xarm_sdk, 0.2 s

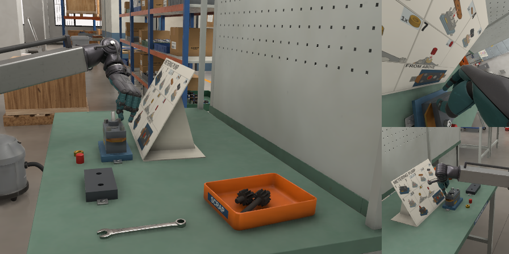R 680 396 102, -15 -21 -97, 80 -59 0, 9, tips 15 28 122, 15 67 122, 6 36 87, -9 31 78, -18 32 70. Base. Camera 848 -760 388, 3 96 -26, 100 -2 3
arm.set_servo_cartesian([680.1, 396.0, 101.8, 179.9, 14.9, 53.5])
arm.set_gripper_position(78)
arm.move_thumb(15.2, 27.9, 122.0)
arm.move_index(15.2, 66.5, 122.5)
arm.move_middle(6.4, 36.4, 86.8)
arm.move_ring(-9.0, 31.2, 78.4)
arm.move_little(-18.1, 31.9, 70.0)
base.move(0.0, 0.0, 0.0)

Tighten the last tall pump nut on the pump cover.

arm.set_servo_cartesian([679.7, 396.9, 102.0, 179.9, 14.8, 53.7])
arm.set_gripper_position(70)
arm.move_thumb(15.2, 28.8, 121.6)
arm.move_index(14.9, 66.8, 122.9)
arm.move_middle(6.4, 36.0, 86.0)
arm.move_ring(-9.2, 31.2, 78.3)
arm.move_little(-17.8, 32.3, 69.6)
base.move(0.0, -0.1, 0.0)
